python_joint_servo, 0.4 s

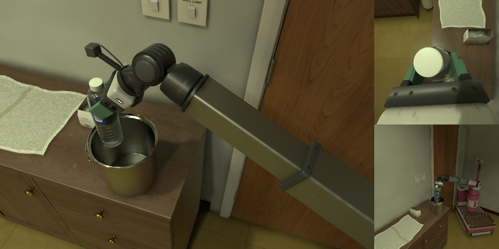R joints 57 110 226 226 17 -67 157, 563 -856 1127, 60 -41 -69, -57 -82 0, 58. Camera 625 -305 1663, -30 -57 -77, -89 45 1
arm.servo_j([0.987, 1.916, 0.226, 0.226, 0.301, -1.163, 2.747])
arm.gripper.move(0.058)

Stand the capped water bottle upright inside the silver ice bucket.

arm.servo_j([0.989, 1.826, 0.212, 0.212, 0.316, -1.077, 2.715])
arm.gripper.move(0.054)
